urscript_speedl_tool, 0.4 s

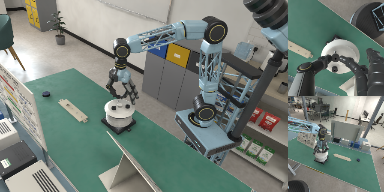R -68 648 917, 0 100 0, 98 0 -22, 20, tips 0 -24 175, 30 99 175, 0 19 178, -30 95 176. Base. Camera 826, 7 57 82, 99 -12 0

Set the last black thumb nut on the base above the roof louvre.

speedl(in_tool([0.012, -0.002, 0.016, 0.00, 0.00, 0.00]), a=5)
rq_move(246)
set_thumb([0.000, 0.000, 0.000])
set_index([0.000, 0.000, 0.000])
set_middle([0.000, 0.000, 0.000])
set_ring([0.000, 0.000, 0.000])
set_base([0.000, 0.000, 0.000])
